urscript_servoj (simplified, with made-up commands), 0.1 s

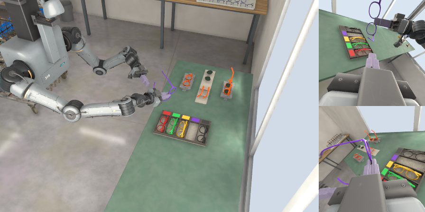R joints 59 -6 -24 48 -47 -18 43, 738 143 241, 48 82 -31, 76 -57 -30, 4. L joints 11 20 17 115 -69 -24 67, 567 231 205, 77 -56 -31, -47 -82 31, 0. Torso joints 372. Base. Camera 1122 -949 1262, -26 67 -69, 92 38 2
right: servoj([1.0300, -0.1088, -0.4105, 0.8350, -0.8170, -0.3080, 0.7455])
right: rq_move(245)
left: servoj([0.1959, 0.3494, 0.2886, 2.0128, -1.2106, -0.4271, 1.1663])
left: rq_move(255)
set_torso([0.372])
set_base([0.000, 0.000, 0.0000])

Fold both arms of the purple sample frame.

right: servoj([1.0288, -0.1089, -0.4107, 0.8366, -0.8166, -0.3088, 0.7459])
right: rq_move(255)
left: servoj([0.1941, 0.3493, 0.2896, 2.0148, -1.2110, -0.4272, 1.1672])
set_base([0.000, 0.000, -0.1262])
